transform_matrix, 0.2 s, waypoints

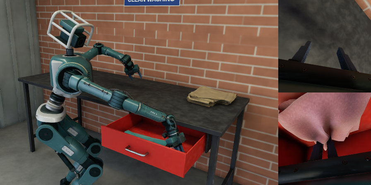R 625 -499 670, 30 -41 -86, 81 59 0, 13. L 512 344 911, 47 40 -79, 86 -42 30, 70. Base. Camera 172 -1599 1377, 18 94 -29, 98 -18 3
right matrix: -0.508 0.808 0.298 0.625 0.695 0.589 -0.412 -0.499 -0.508 -0.002 -0.861 0.670; gripper: 0.013
left matrix: 0.216 0.856 0.469 0.512 0.813 -0.424 0.399 0.344 0.541 0.295 -0.788 0.911; gripper: 0.070
base: 0.000 0.000 0.000

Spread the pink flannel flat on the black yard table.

right matrix: -0.505 0.808 0.304 0.624 0.681 0.589 -0.434 -0.495 -0.530 -0.012 -0.848 0.680; gripper: 0.007
left matrix: 0.216 0.856 0.469 0.513 0.813 -0.424 0.399 0.344 0.541 0.295 -0.788 0.911
